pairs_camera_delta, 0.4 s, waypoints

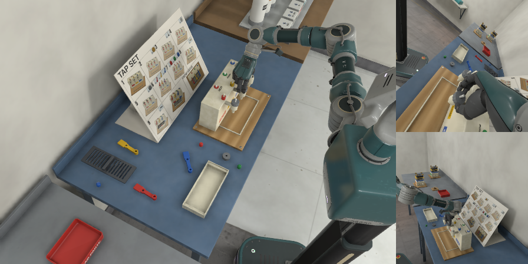R 196 -190 1480, -5 59 80, -47 70 -54, 25, tips 13 26 124, 24 66 125, 6 66 125, -10 40 61, -21 39 55. Base. Camera 2042, 7 -59 -80

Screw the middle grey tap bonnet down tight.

position x=+0 y=+2 z=+1 rotation rx=-3.1 ry=+28.3 rz=+39.3 grip=-15 thumb thumb_x=+5 thumb_y=+20 thumb_z=-6 index index_x=-2 index_y=-10 index_z=-2 middle middle_x=+0 middle_y=-8 middle_z=-3 ring ring_x=+0 ring_y=+1 ring_z=-3 little little_x=+0 little_y=+1 little_z=-3 | base forward=+0 left=+0 turn_left=+0.0
